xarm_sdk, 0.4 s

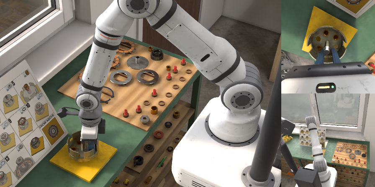R 445 196 51, 0 0 -100, 49 -87 0, 24. Base. Camera -191 1011 1192, 37 -65 -66, -86 -51 2
arm.set_servo_cartesian([445.3, 196.1, 51.4, -179.8, 0.0, 29.5])
arm.set_gripper_position(183)
base.move(0.0, 0.0, 0.0)

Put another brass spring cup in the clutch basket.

arm.set_servo_cartesian([444.9, 196.4, 68.6, -179.9, 0.0, 29.5])
arm.set_gripper_position(253)
